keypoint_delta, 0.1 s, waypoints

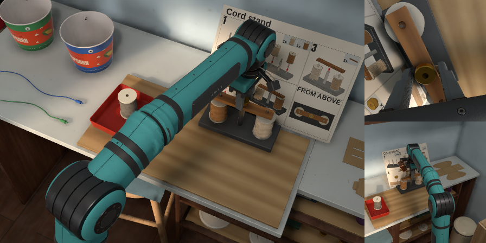R 182 983 818, 0 100 0, -60 0 -80, 39. Camera 1123, 1 80 60, 100 -1 0

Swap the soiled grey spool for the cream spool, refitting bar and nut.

R501499500476501469522501531
